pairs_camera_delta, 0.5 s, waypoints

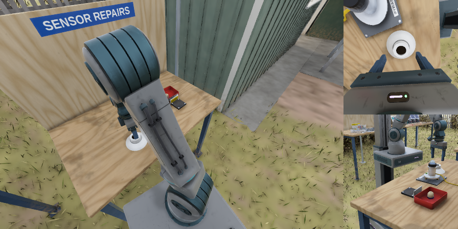R -203 82 723, 1 67 74, 50 64 -59, 83. Base. Camera 695, 0 -67 -74

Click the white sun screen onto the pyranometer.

position x=+0 y=+15 z=+14 rotation rx=-0.4 ry=-1.3 rz=-1.2 | base forward=+0 left=+0 turn_left=+0.0
